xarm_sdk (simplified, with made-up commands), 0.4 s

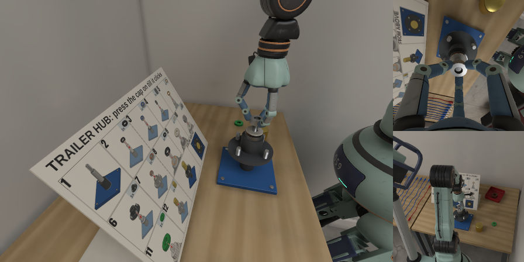R 345 52 183, 0 -1 -100, -98 18 0, 27, tips 0 -20 146, 18 12 146, -19 13 146. Base. Camera 412 484 418, 17 -81 -56, -98 -21 1
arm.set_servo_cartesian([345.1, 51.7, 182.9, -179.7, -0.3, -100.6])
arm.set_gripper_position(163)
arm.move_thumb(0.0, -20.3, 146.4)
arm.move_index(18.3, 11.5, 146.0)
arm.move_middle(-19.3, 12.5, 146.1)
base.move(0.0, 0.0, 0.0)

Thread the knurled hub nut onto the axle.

arm.set_servo_cartesian([345.2, 52.0, 168.6, -179.6, -0.3, -100.6])
arm.set_gripper_position(74)
arm.move_thumb(0.0, -12.0, 143.4)
arm.move_index(8.3, 6.5, 141.0)
arm.move_middle(-8.3, 6.5, 141.1)
base.move(-0.2, -0.1, 0.0)
